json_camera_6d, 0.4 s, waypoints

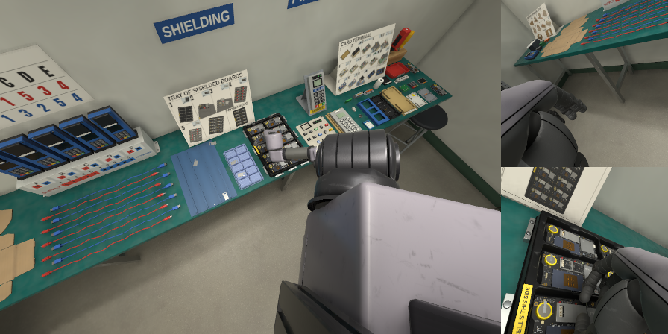R 91 -133 1036, -1 41 91, 1 -91 41, 4, tips 16 32 109, 22 60 110, 5 43 74, -11 40 66, -27 37 60. L -222 631 490, 0 41 91, 97 22 -10, 96, tips 15 12 123, 26 -105 124, 5 -106 125, -16 -106 122, -40 -102 103. Base. Head -76 66. Camera 900, 0 -41 -91
{"right": {"position": [0.091, -0.133, 1.036], "rotation": [-1.000, -0.012, -0.003, 0.009, -0.910, 0.415], "gripper": 0.004, "thumb": [0.016, 0.032, 0.109], "index": [0.022, 0.060, 0.110], "middle": [0.005, 0.043, 0.074], "ring": [-0.011, 0.040, 0.066], "little": [-0.027, 0.037, 0.060]}, "left": {"position": [-0.222, 0.631, 0.490], "rotation": [0.241, -0.885, 0.398, 0.970, 0.220, -0.099], "gripper": 0.096, "thumb": [0.015, 0.012, 0.123], "index": [0.026, -0.105, 0.124], "middle": [0.005, -0.106, 0.125], "ring": [-0.016, -0.106, 0.122], "little": [-0.040, -0.102, 0.103]}, "base": [0.000, 0.000, 0.000], "head": [-1.326, 1.148]}

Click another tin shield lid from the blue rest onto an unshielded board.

{"right": {"position": [0.090, -0.132, 1.036], "rotation": [-0.665, -0.681, 0.306, 0.747, -0.605, 0.276], "gripper": 0.000, "thumb": [0.016, 0.037, 0.109], "index": [0.022, 0.050, 0.110], "middle": [0.005, 0.043, 0.075], "ring": [-0.011, 0.040, 0.066], "little": [-0.027, 0.037, 0.060]}, "left": {"position": [-0.223, 0.631, 0.490], "rotation": [0.241, -0.885, 0.397, 0.970, 0.220, -0.099], "gripper": 0.096, "thumb": [0.015, 0.012, 0.123], "index": [0.026, -0.105, 0.124], "middle": [0.005, -0.106, 0.125], "ring": [-0.016, -0.106, 0.122], "little": [-0.040, -0.102, 0.103]}, "base": [0.000, 0.000, 0.000], "head": [-1.325, 1.148]}
